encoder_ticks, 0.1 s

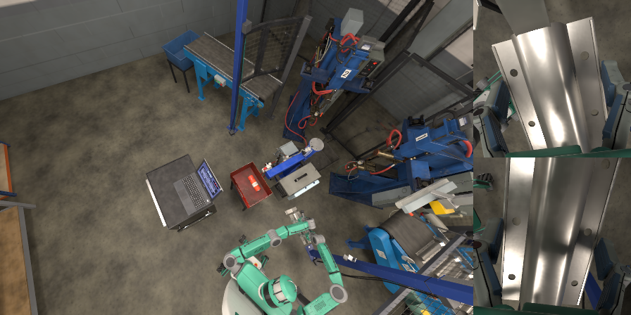R joints 116 18 52 81 -55 -54 -13, 609 -108 964, 12 22 -97, 87 -50 0, 97. L joints 100 -21 45 20 -55 -86 -84, 669 7 961, 11 22 -97, 87 -49 -1, 97. Torso joints 300. Base. Camera 157 472 2653, 33 20 -92, 65 -76 7
3368,2248,2641,2971,1420,1437,1898,97,3185,1805,2556,2276,1422,1070,1095,97,300,0,0,2048

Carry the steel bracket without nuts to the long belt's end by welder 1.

3370,2248,2642,2973,1420,1436,1897,87,3193,1810,2557,2290,1424,1072,1103,87,300,62,-16,2047
